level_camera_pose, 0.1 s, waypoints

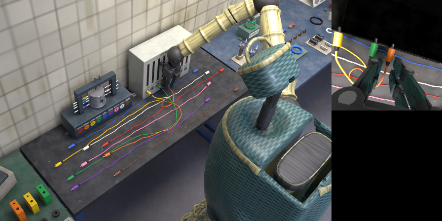R 111 1426 1469, -10 99 11, 73 0 69, 22. Base. Camera 2312, 5 74 67, 100 -7 0
R528857617490599511573500569022 B500500500

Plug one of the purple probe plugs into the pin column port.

R539847613495599511590500544040
